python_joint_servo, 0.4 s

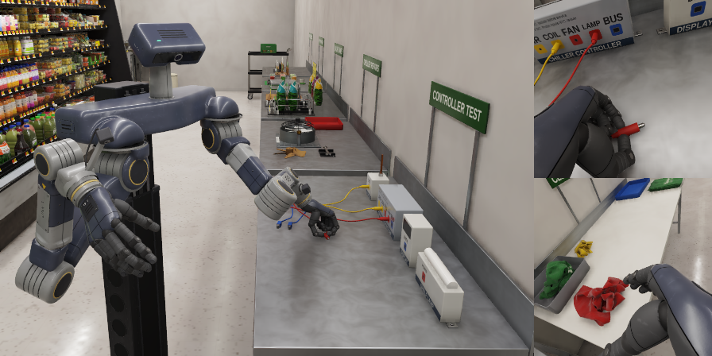R joints 89 56 -24 114 70 -102 64, 383 -446 317, 58 52 -63, 59 -80 -11, 96, tips 15 -12 123, 21 106 124, 4 106 125, -13 107 122, -28 104 102. L joints -19 63 119 118 -10 -81 -61, 361 404 -4, 26 -24 -93, -67 -74 0, 1, tips 17 -34 106, 18 -57 107, 7 -43 73, -10 -41 66, -21 -39 59. Torso joints 570. Base. Camera 982 -1080 706, -47 83 -30, 87 50 1
right.servo_j([1.552, 0.981, -0.418, 1.990, 1.228, -1.775, 1.116])
right.gripper.move(0.096)
right.move_thumb(0.015, -0.012, 0.123)
right.move_index(0.021, 0.106, 0.124)
right.move_middle(0.004, 0.106, 0.125)
right.move_ring(-0.013, 0.107, 0.122)
right.move_little(-0.028, 0.104, 0.102)
left.servo_j([-0.336, 1.101, 2.073, 2.059, -0.179, -1.408, -1.071])
left.gripper.move(0.001)
left.move_thumb(0.017, -0.034, 0.106)
left.move_index(0.018, -0.057, 0.107)
left.move_middle(0.007, -0.043, 0.073)
left.move_ring(-0.010, -0.041, 0.066)
left.move_little(-0.021, -0.039, 0.059)
torso.move(0.570)
base.move(0.000, 0.000, 0.000)

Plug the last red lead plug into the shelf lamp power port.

left.gripper.move(0.000)
left.move_thumb(0.020, -0.050, 0.098)
left.move_index(0.022, -0.044, 0.099)
left.move_middle(0.007, -0.043, 0.068)
left.move_ring(-0.010, -0.041, 0.061)
left.move_little(-0.020, -0.040, 0.056)
